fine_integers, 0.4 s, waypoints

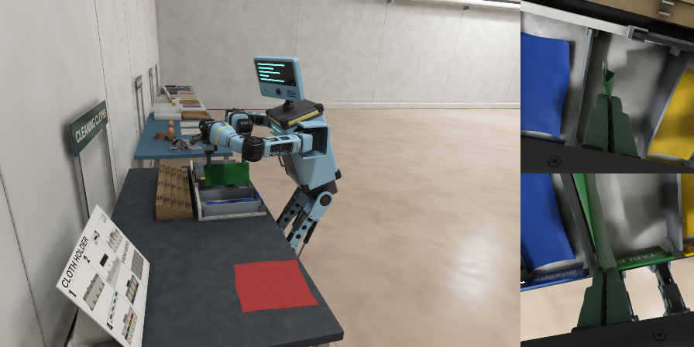R 363 108 195, 0 -1 -100, 3 -100 1, 2. L 553 113 194, -1 0 -100, 2 -100 0, 2. Base. Camera 682 1748 743, -23 -91 -34, -97 23 4
36295,10843,19521,31360,392,-52,224,55344,11331,19370,-31409,-240,86,229,0,0,0

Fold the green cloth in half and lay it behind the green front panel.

36319,10928,19524,31355,395,-60,305,55445,11327,19318,-31418,-240,89,326,-170,-570,0
